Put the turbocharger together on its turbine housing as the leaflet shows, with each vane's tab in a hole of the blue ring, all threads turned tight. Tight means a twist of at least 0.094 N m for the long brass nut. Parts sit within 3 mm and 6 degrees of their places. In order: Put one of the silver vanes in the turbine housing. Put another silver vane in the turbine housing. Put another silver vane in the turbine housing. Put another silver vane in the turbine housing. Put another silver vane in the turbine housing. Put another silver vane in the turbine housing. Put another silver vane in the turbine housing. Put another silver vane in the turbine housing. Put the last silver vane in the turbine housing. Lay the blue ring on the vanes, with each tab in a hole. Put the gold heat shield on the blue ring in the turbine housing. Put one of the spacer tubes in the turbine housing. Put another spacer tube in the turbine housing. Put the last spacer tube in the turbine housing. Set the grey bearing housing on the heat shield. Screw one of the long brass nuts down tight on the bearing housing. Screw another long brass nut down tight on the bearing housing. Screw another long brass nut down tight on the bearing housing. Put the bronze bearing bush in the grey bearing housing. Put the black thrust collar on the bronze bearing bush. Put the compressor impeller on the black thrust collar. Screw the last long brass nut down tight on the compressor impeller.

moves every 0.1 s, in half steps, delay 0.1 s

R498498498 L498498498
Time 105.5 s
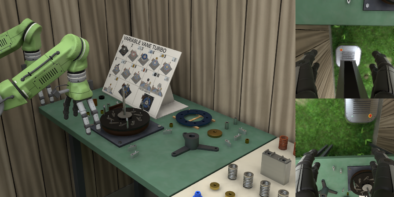C523 R438653553500600500438500578126t518426647i518574647m482574647r482426647e376617516 L388653612500600500563500422126t518574647i518426647m482426647r482574647e316611592

R498494498 L498494498
R498480498e500482500 L498480500e500482500
R498462500e500464500 L498462500e500466500
R498450500e500452500 L498450498e500454500
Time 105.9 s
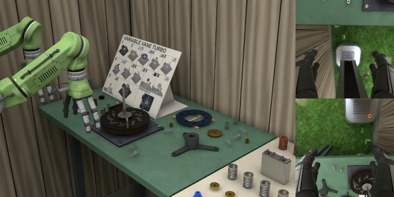C523 R438649553500600500438500578126t518426647i518574647m482574647r482426647e376613516 L388649612500600500562500422126t518574647i518426647m482426647r482574647e316607592

R498448500e500450500 L498448498e500450500
R498452498e500454500 L498454498e500452500
R498464498e500464500 L498464500e498460498
R498482500e498480498 L498482500e498478498
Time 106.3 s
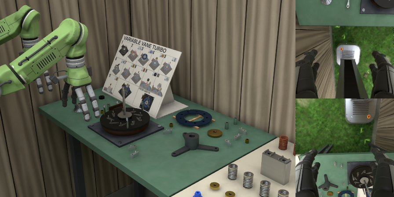C523 R438639552500600500438500578126t518426647i518574647m482574647r482426647e376604516 L388639612500600500562500422126t518574647i518426647m482426647r482574647e316597592

R498494500e500492500 Le500492500
Re500500500
hold
hold
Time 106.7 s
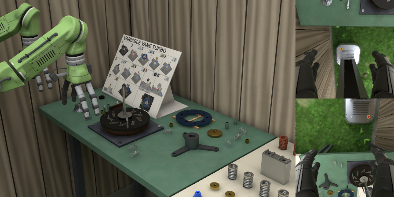C523 R438639553500600500438500578126t518426647i518574647m482574647r482426647e376603516 L388639612500600500563500422126t518574647i518426647m482426647r482574647e316597592

R516514503t500502500i500498500m500498500r500502500
R535534507500498500500t500508500i500492500m500492500r500508500e525514514
R557554513t500512500i500488500m500488500r500512500
R574568516500498498500t500511500i500489500m500489500r500511500
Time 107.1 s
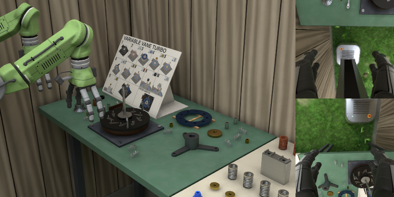C523 R445645554499600500437500578116t518434647i518566647m482566647r482434647e382606518 L387639612500600500562500422126t518574647i518426647m482426647r482574647e316597592

R584578519502498498500t500508500i500489500m500489500r500511500e559528527 Le500498500
R588582519502496498500t500506500i500489500m500489500r500511500
R588584519t500505500i500489500m500489500r500511500
R586582519502498496500t500505500i500489500m500489500r500511500
